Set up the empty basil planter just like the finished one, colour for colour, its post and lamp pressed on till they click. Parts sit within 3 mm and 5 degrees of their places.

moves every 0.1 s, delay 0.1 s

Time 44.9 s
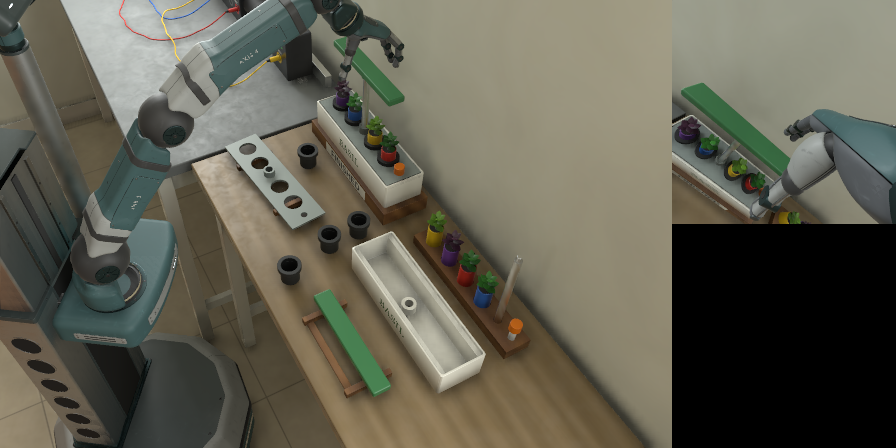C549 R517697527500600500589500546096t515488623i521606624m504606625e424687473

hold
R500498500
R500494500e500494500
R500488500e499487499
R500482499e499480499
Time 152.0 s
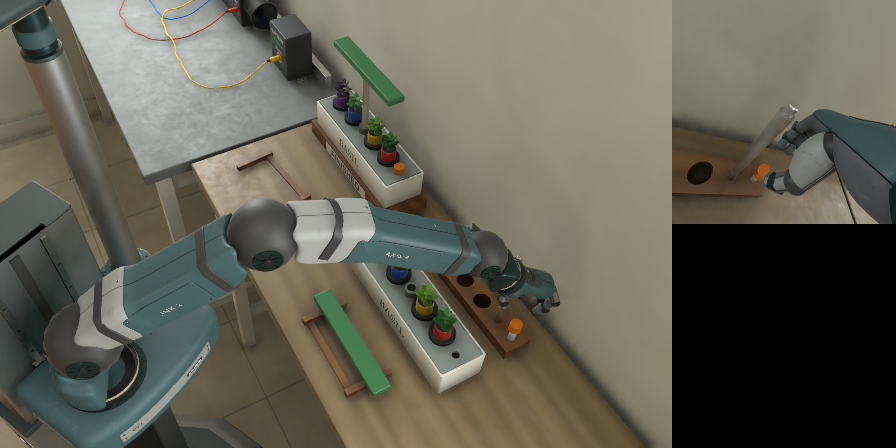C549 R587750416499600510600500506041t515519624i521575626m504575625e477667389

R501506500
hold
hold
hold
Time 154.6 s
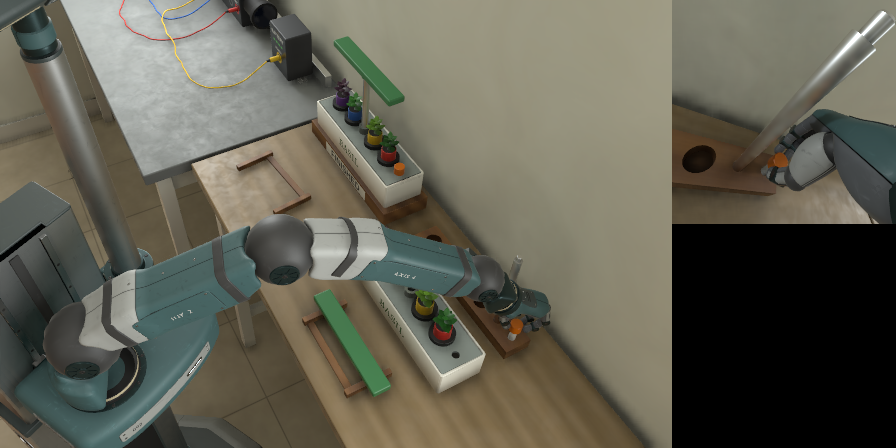C549 R588764415499600509600500508021t515526624i521563626m504561625e481674390

Rt500502500i500498500m500501500
Rt500507499i500495499m500500499
hold
Rm500498499
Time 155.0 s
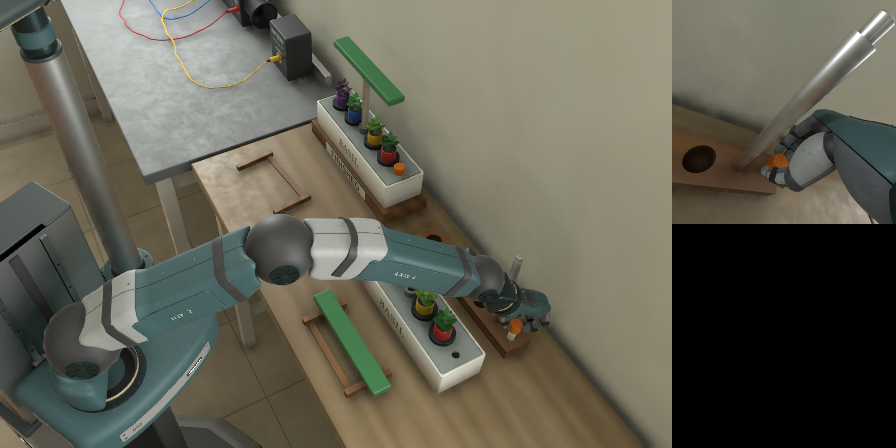C549 R588764415499600509600500508019t515528624i521561626m504562625e481674390

Rt500506498i500496498
hold
Rt501507498i499495498m500497499
Rt501507499i499495499
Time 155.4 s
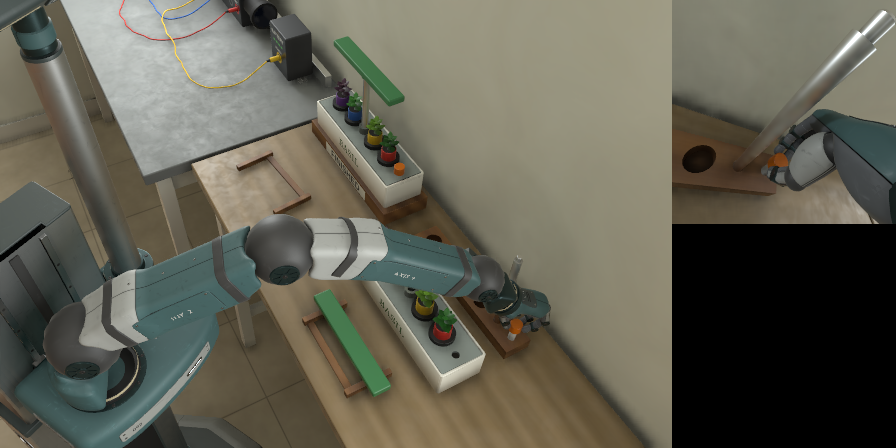C549 R588764415499600509600500508018t515528624i521561625m504561625e481674390

R500499500
R500492500
R500484500
R499478499
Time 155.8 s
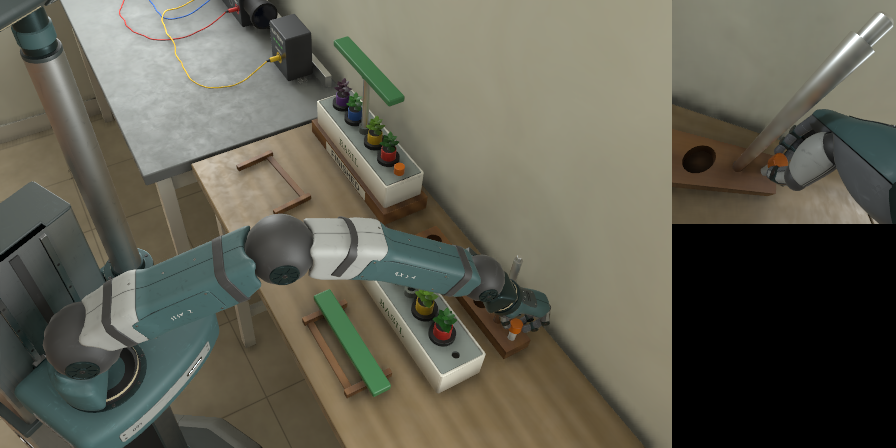C549 R588761415499600509600500508018t515528624i521561625m504561625e480673389

R497475498
R490471495
R482467491500501500500
R472470486
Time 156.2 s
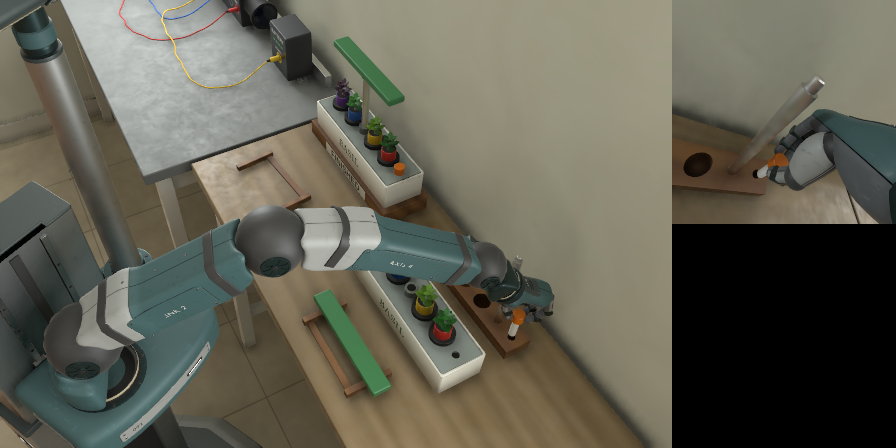C549 R584749413500600509600500507018t515528624i521561625m504561625e475663388

R464476482500502500500
R459483479500502501500t500509498i500494499
R457489479500503501500t500510497i500494498m500497499
R460496480t500511497i500493498
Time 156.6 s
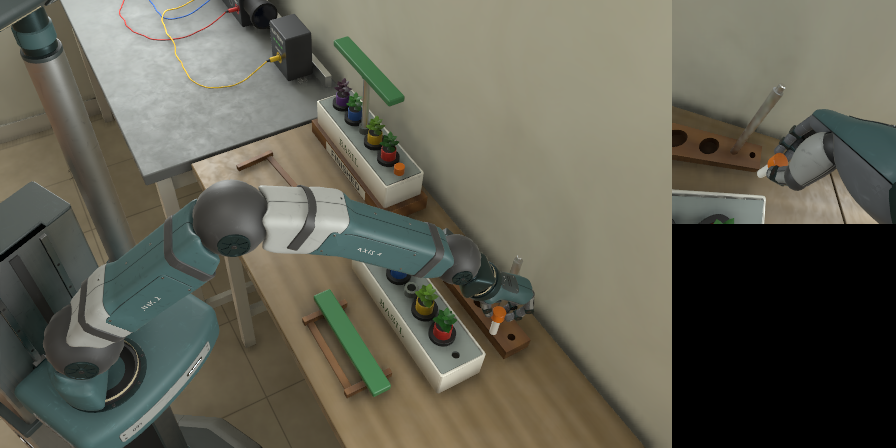C549 R570741406500600509600499504018t515528624i521561626m504561625e462648384

R465502482500502501500m501496499
R477508488
R488511493500501501500t501510498
R496509497t501507499i499495499m500497499
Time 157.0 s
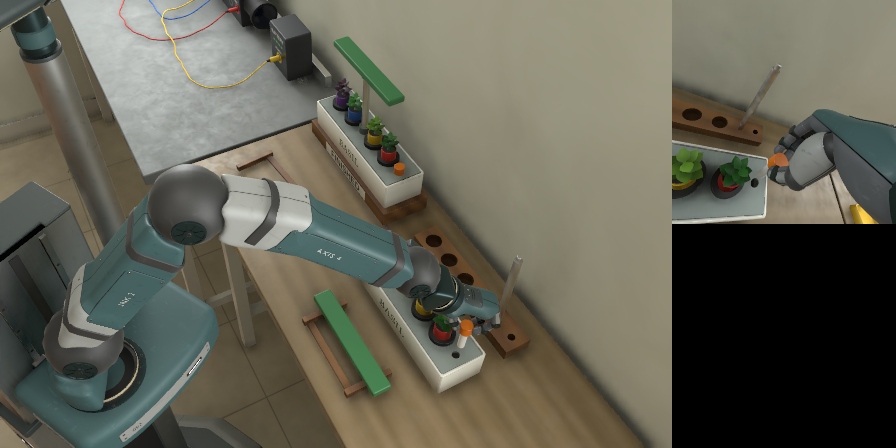C549 R557743400500600509600500501017t515529624i521560625m504561625e455642382

R499506499
hold
Ri500495498
hold
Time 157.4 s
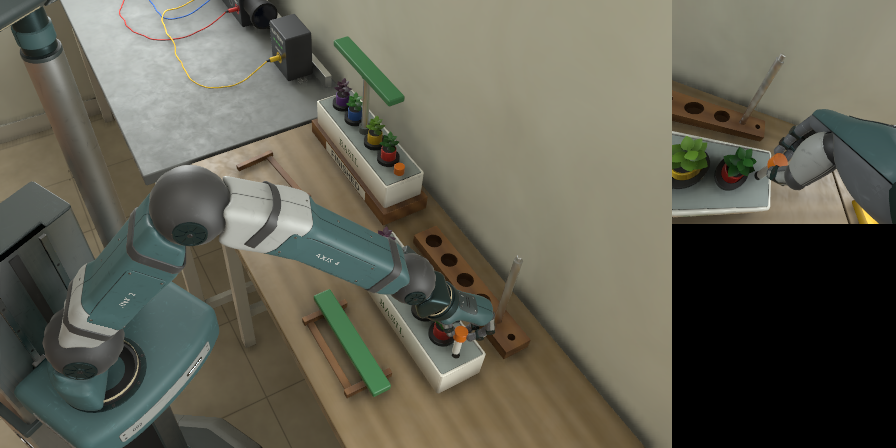C549 R557745400500600509600500501018t515528625i521561626m504561625e456643382

hold
hold
hold
hold
R501503499
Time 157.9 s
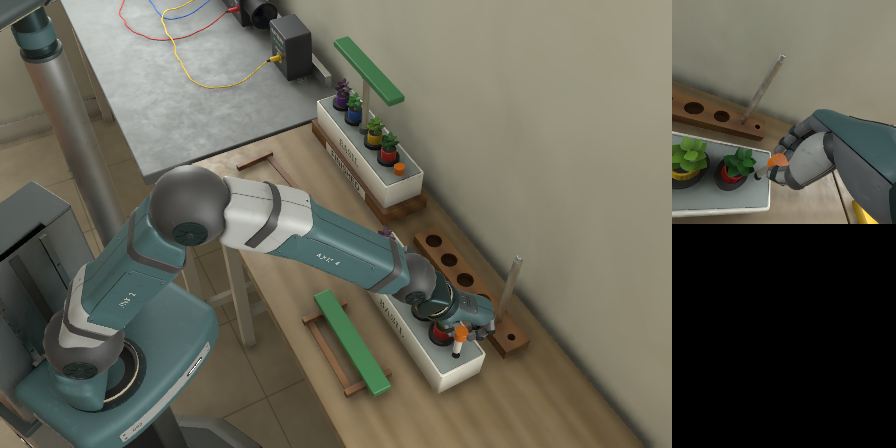C549 R557745400500600509600500501018t515528625i521560625m504561625e456643382

R501506499
R501509499
R500511500
R500515500
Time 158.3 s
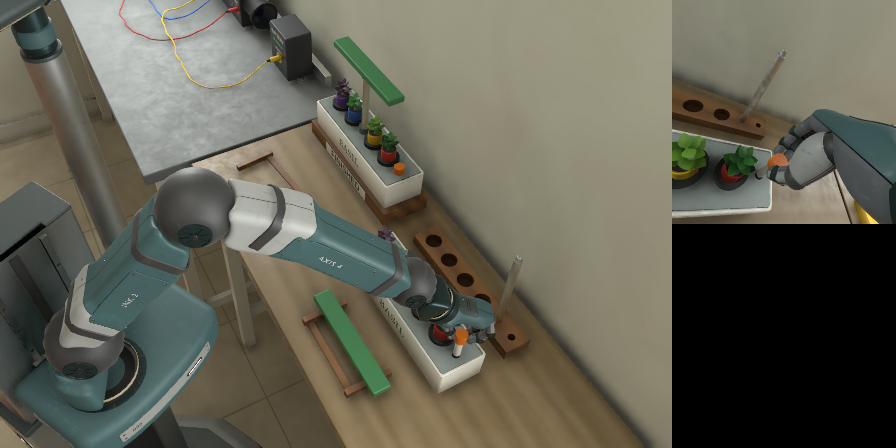C549 R557749400500600509600500501018t515528625i521560625m504561625e458644382

R500519500
R500521500
R499521500
R500518500
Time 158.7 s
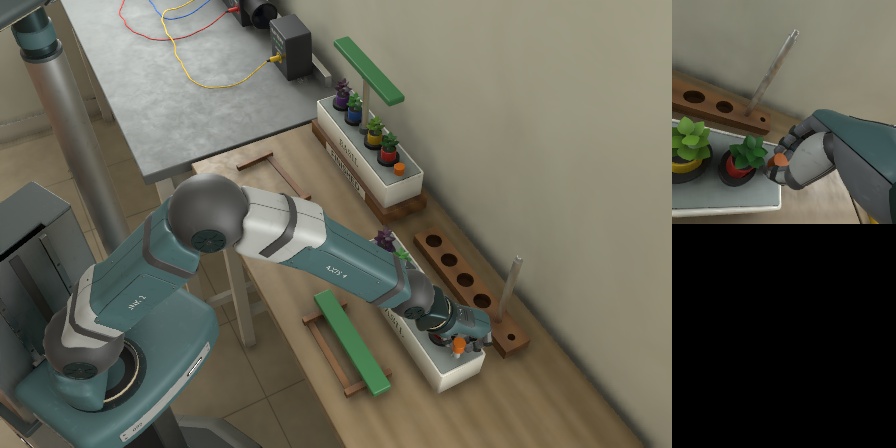C549 R557758400499600509600500501018t515528625i521560625m504561625e462647382

R500514500
R500507499
hold
R500500500
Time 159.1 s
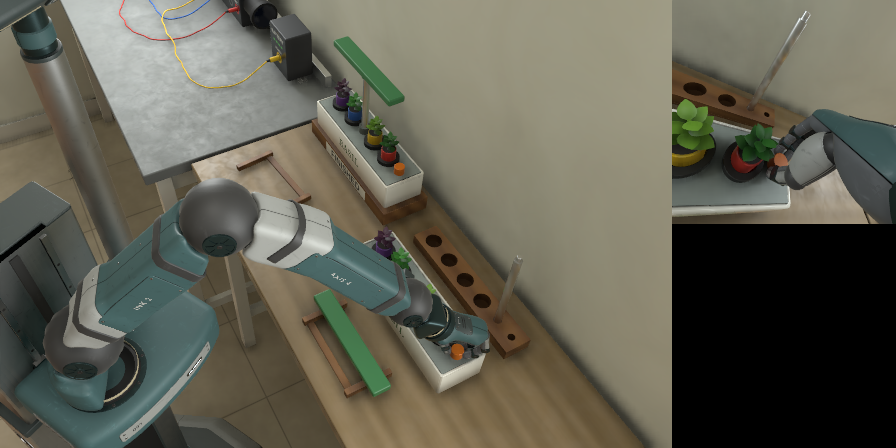C549 R557761400500600509600500501018t515528625i521560625m504561625e464649383

hold
R500500500
hold
Rt500504499i500498499m500499499
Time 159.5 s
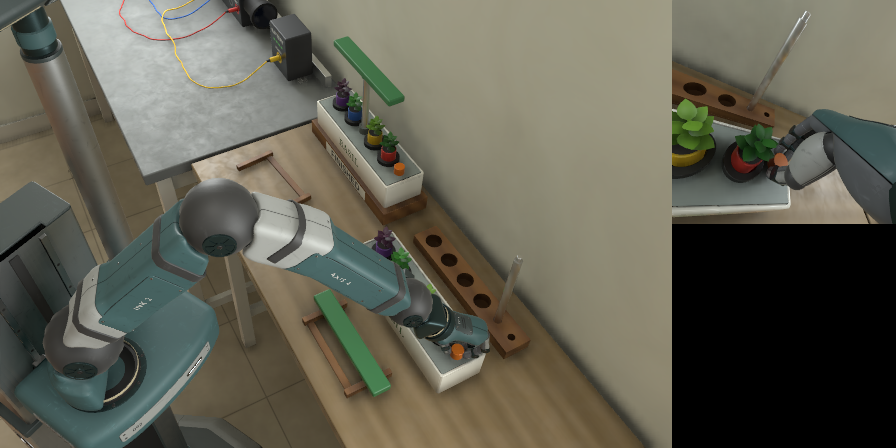C549 R557761400500600509600500501018t515528625i521560625m504561625e464649383

Rt499500500i500499500m500499500
Rt500498500i500502500m500502500
Rt500496500i500504500m500504500
Rt500494500i500509500m500509500
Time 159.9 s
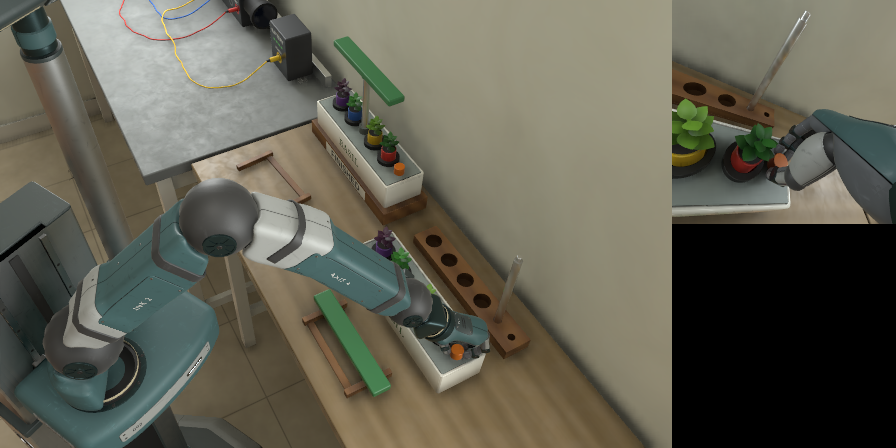C549 R557761400500600509600500501024t515525625i521563625m504564625e464649383

Rt500496500
Rt500499500m500505500
Ri500501500m500501500
Rt500501500
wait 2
R500492500
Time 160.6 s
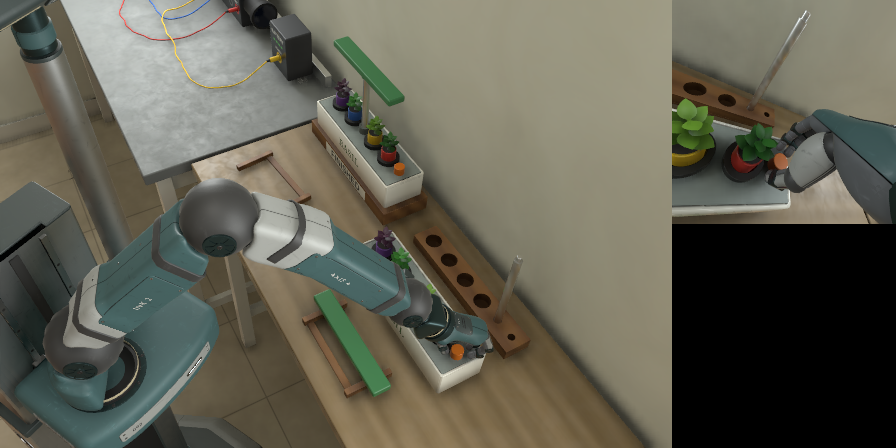C549 R557761400500600509600500501032t515523625i521570626m504570625e464649383

R500483500
R500475500499498499500
R500471501497496499500
R502464503495492499500
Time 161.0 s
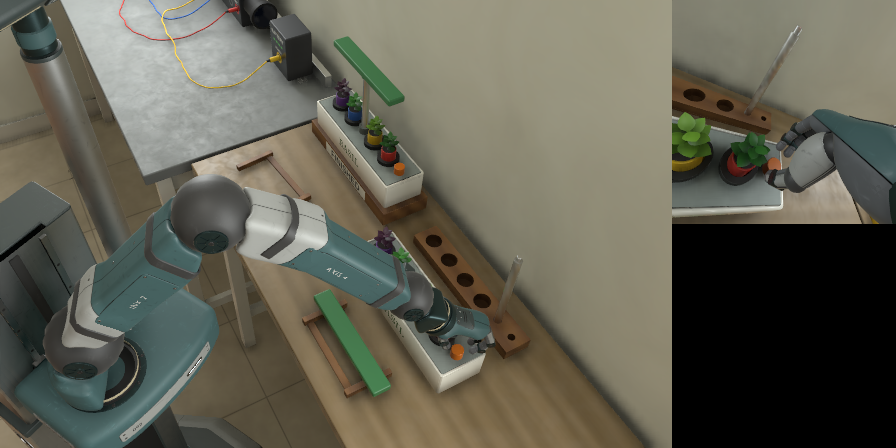C549 R557751400500600507600499504032t515523625i521570626m504570625e459645382

R505456506493489498500
R508453510492487497500
R511454514492486497500
R515458518492486497500
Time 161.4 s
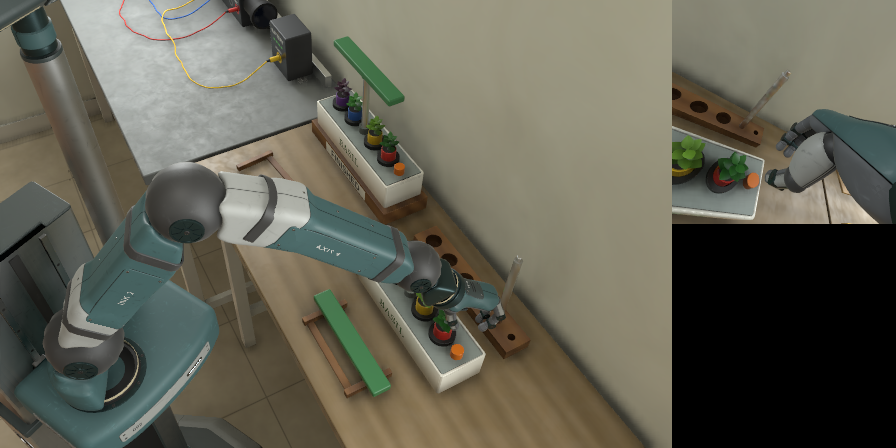C549 R560735402503600497598497519032t515523625i521570626m504570625e453641383

R519461522492485497500
R523466526492485497500
R526470528492485497500
R526476529492485496500
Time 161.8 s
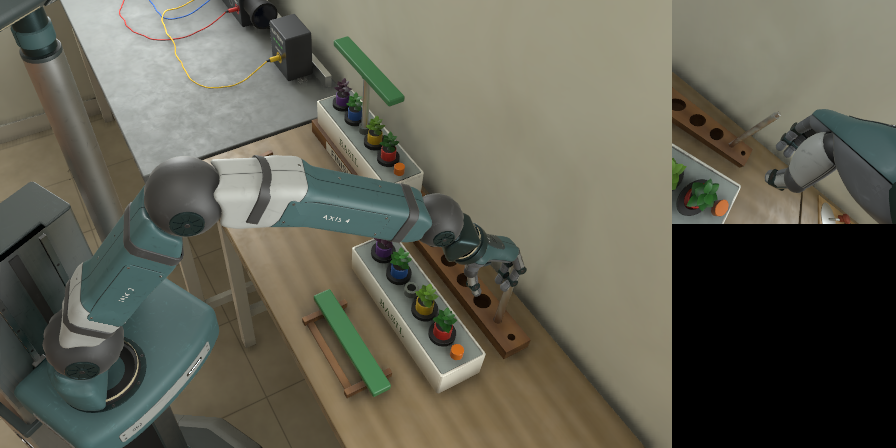C549 R570718413510598485590497543032t515523625i521570626m504570625e457644386

R525481529492485496500
R523491526492486496500
R519500522492487496500i500501500m500501500
R512509514494490496500
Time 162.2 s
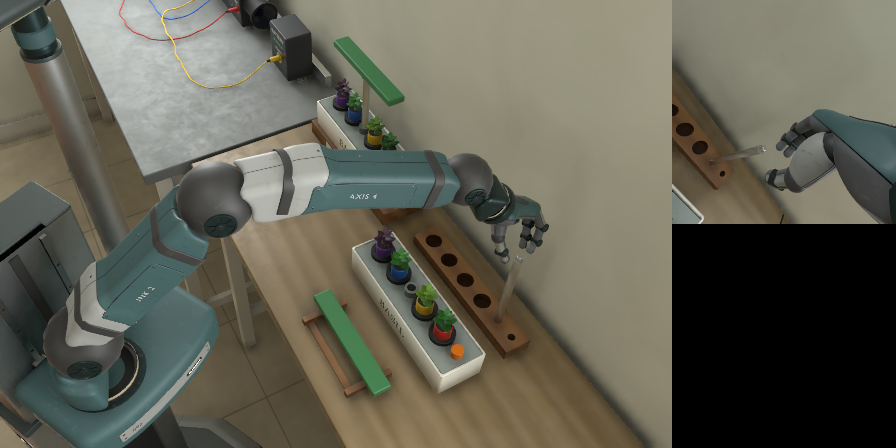C549 R579713422518596477581499559032t515523625i521570626m504570625e465652392

R505513508496493497500
R501511503497496498500
R501505501499498499500
R500502501
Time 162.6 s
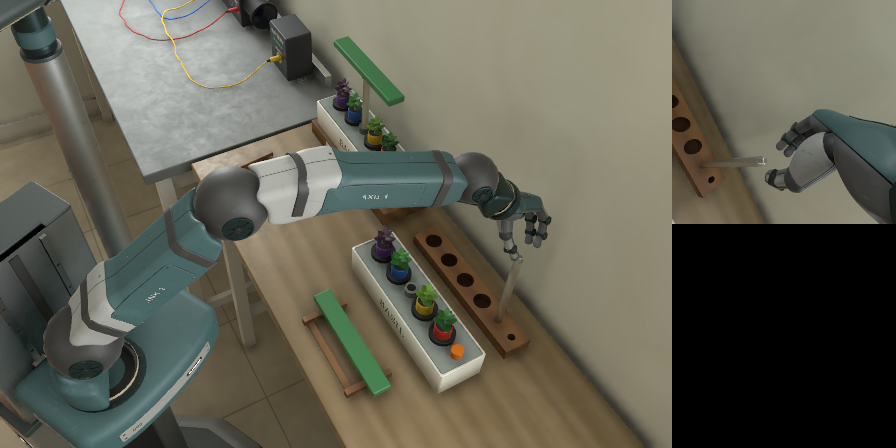C549 R582717425524593473575500566033t515523625i521571626m504571625e466654393

R500501500
R500500500500500500500
hold
R500500500
hold
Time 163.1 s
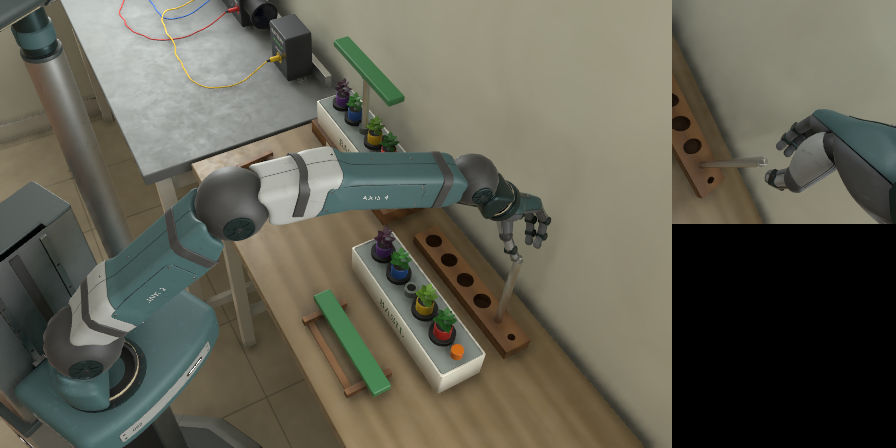C549 R582717425524593473575500566033t515523625i521571626m504571625e466654393

hold
R499507500
R499514501t500502500i500499500
R499520501t501506499i499496500m500498500
R499523500t500503500m500496500
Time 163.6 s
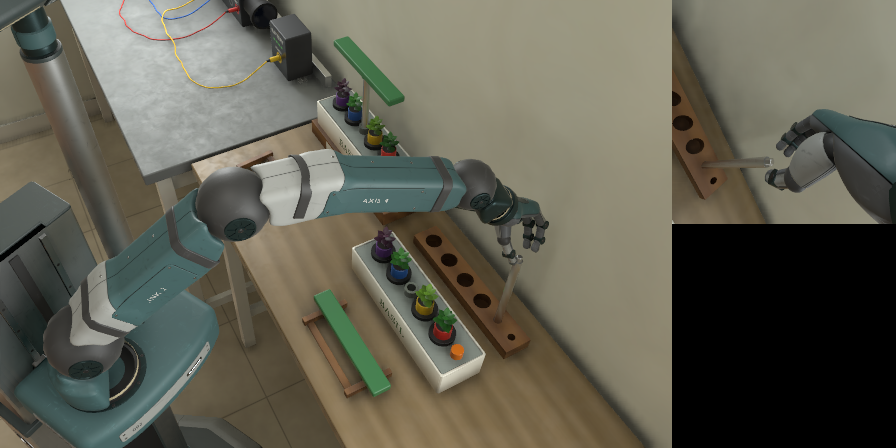C549 R582722426524593473575500566030t515525625i521569626m504570625e467655393

R499522500t500504499i500497499m500498499
R500518500t500501500i500498500m500497500
R500515500t500503500i500497500m500499500
R500512500t500506499i500495499m500498500
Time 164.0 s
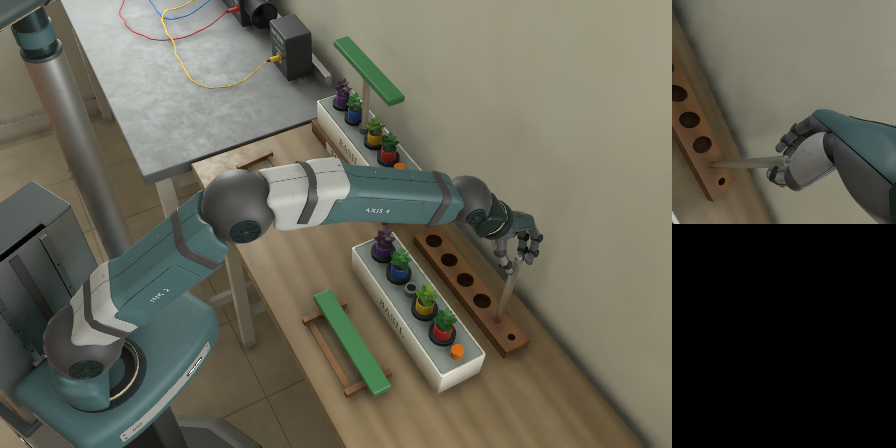C549 R582730426524593473575500566023t515528624i521566625m504567625e468657394

R500507500t500501500i500499500m500499500
Rt500498500i500502500
hold
Rt500503500i500496500m500496500
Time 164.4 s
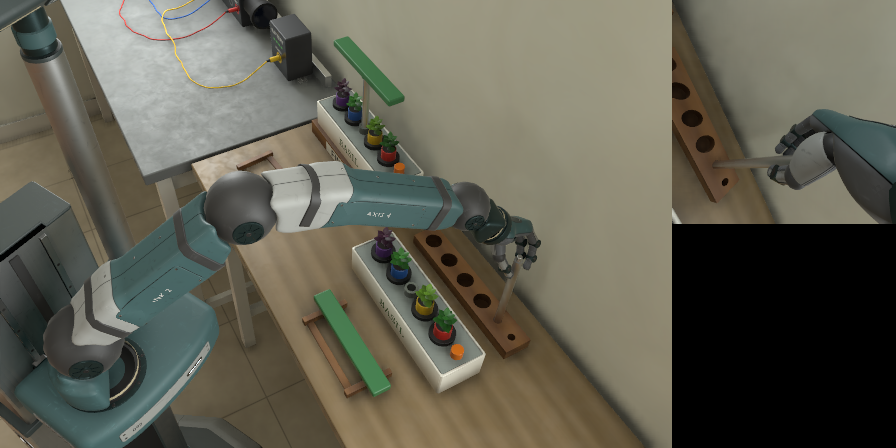C549 R582732426524593473575500567022t515529624i521565625m504566625e469657394

Rt500504500i500496500
Ri500496500m500495500
Rt500503500i500496500m500495500
Rt500503500i500496500m500495500
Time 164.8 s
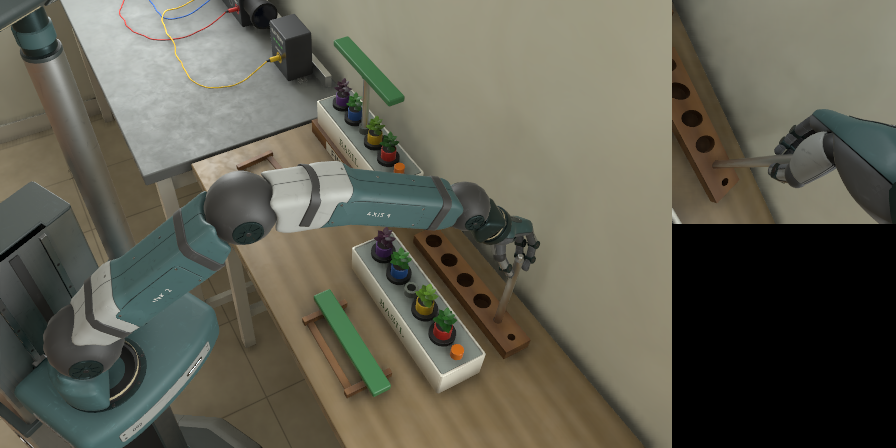C549 R582732426524593473575500567013t515533624i521561625m504561625e469657394

Rt500503500i500495500m500495500
Rt500499500i500501500m500495500
Rt500502499i500498499m500500499
Rt500507498i500496498m500500499
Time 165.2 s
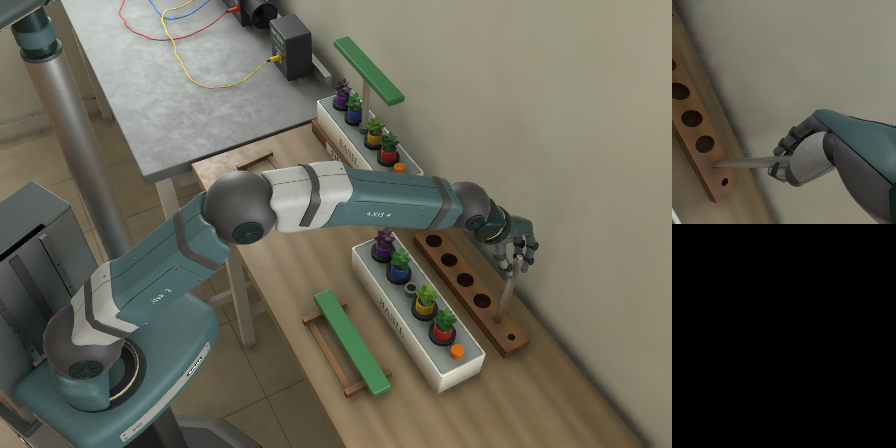C549 R582732426524593473575500567011t515532624i521559625m504557625e469657394

Rt501511497i500494498m500499499
Rt500507498i500496499
hold
hold
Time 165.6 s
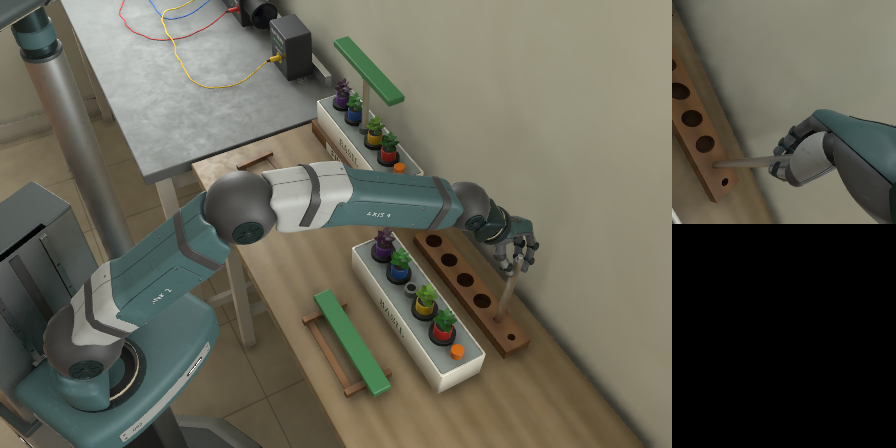C549 R582732426524593473575500567009t515534624i521559625m504558625e469657394

R500492500
R499483500
R499476500
R497473500
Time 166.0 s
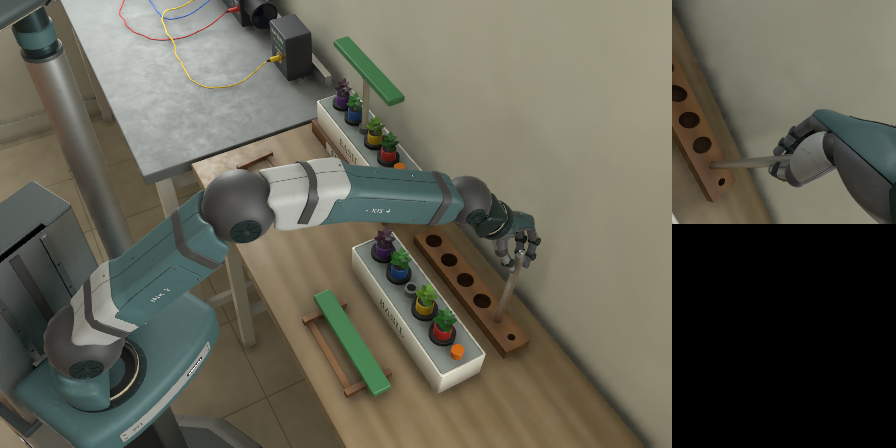C549 R582727426524593473575500567009t515534624i521559625m504558625e468656393

R492466501500499500500t500507498i499495498
R485461503t501508498i499494498m500497498
R473462505500498501500t501509498
R463468507500498501500i500494498
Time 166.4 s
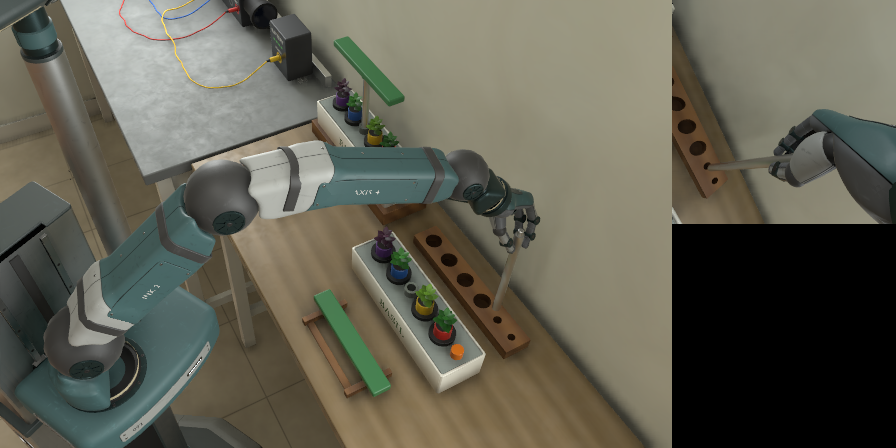C549 R574710427524593474573500568009t516534624i521558625m504557625e460648392

R457472508500497501500
R455474508500497501500
R454475509500497501500
R454477510500496501500
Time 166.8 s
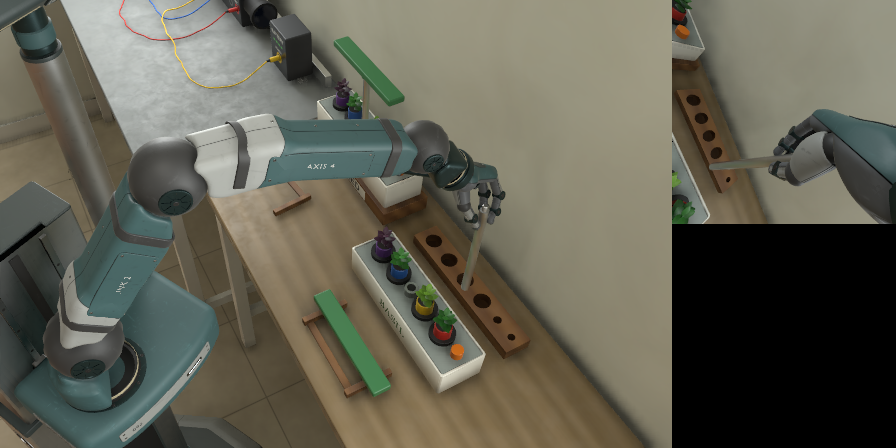C549 R555700431525594476570500572009t516534624i521558625m504558625e444637390

R453484509500496501500
R455494509500496501500
R468513507
R483529505500499502500
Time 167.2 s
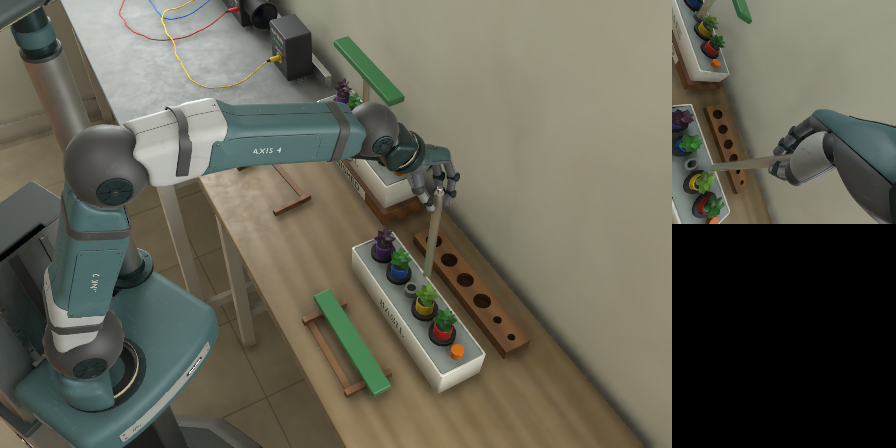C549 R539701434525594477566500575009t516534624i521558625m504558625e431630386

R495531503
R499523501
R499512500
R499506500
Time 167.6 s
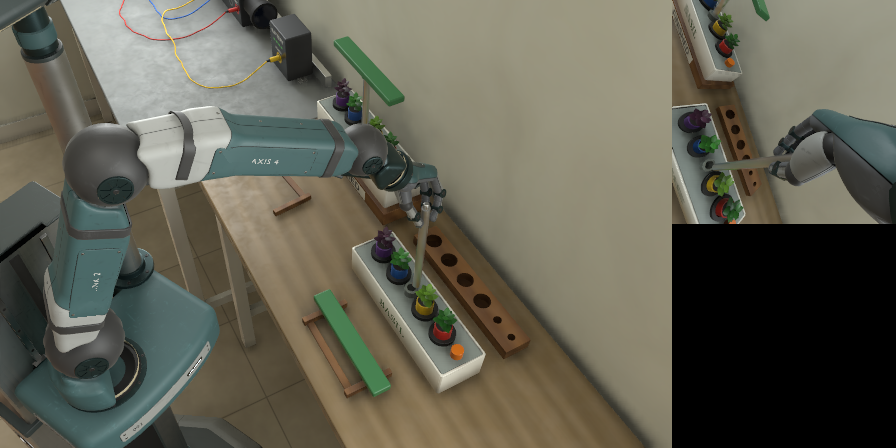C549 R538709434524594477566501575009t516534624i521558625m504558625e432631387

hold
hold
hold
hold
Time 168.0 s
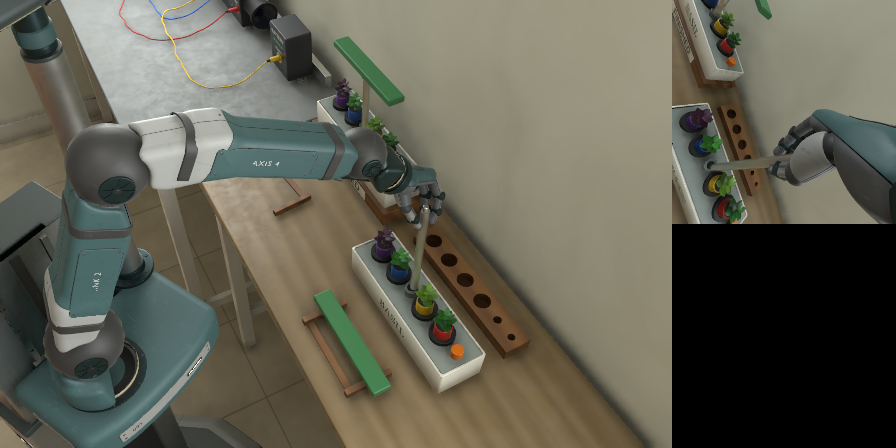C549 R538710434524594477566501575009t516534624i521558625m504558625e433631388

hold
hold
hold
R498501501
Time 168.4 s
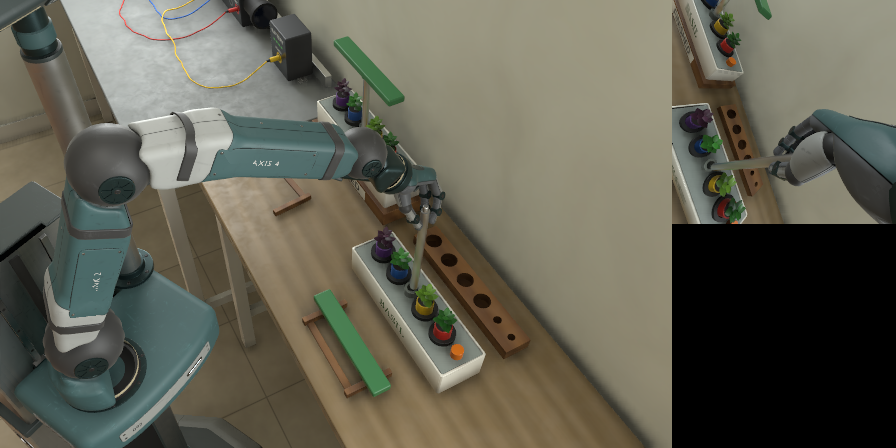C549 R538709434524594477566501575009t516534624i521558625m504558625e433631388

R498502503500499500500
R498504503
R499505502
R499506500
